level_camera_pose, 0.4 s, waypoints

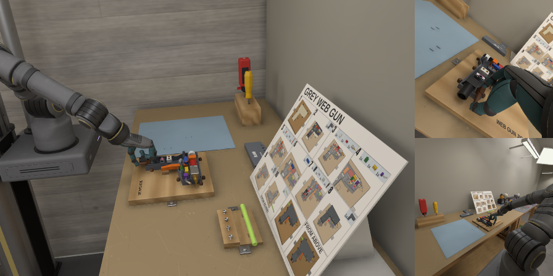R -211 494 921, -1 98 21, 100 -1 9, 21, tips 13 16 104, 13 60 106, 5 38 56. Base. Camera 535, -2 42 91, 100 6 0
R447623480499598521600499509021t500500500i500500500m500500500 B500500500

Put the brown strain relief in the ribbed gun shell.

R448624481503600504599497509006t502506499i500493499
